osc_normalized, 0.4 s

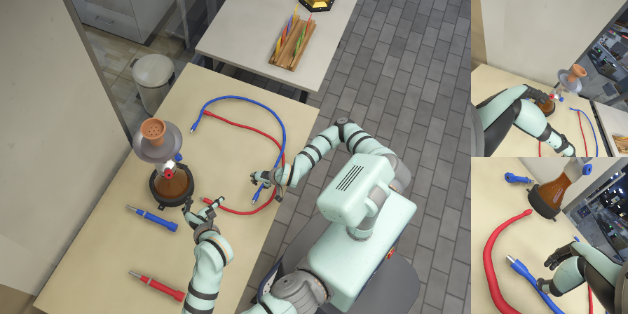R 418 -70 822, 1 -3 -100, 98 21 0, 25, tips 13 23 103, 18 59 104, 4 63 104. L 408 218 1237, 31 -86 -40, -77 -48 43, 81, tips 13 10 103, 18 -89 104, 3 -89 105. Base. Camera 86 466 2260, 30 -35 -89, -75 -66 0

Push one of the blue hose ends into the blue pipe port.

[0.006, 0.014, -0.081, 0.019, 0.010, 0.035, 0.35, -0.003, -0.036, 0.016, 0.000, 0.025, 0.011, 0.000, 0.004, 0.009, 0.000, 0.000, 0.000, 0.000, 0.000, 0.000, -1.00, 0.000, 0.000, 0.000, 0.000, 0.000, 0.000, 0.000, 0.000, 0.000, 0.000, 0.000, 0.000]
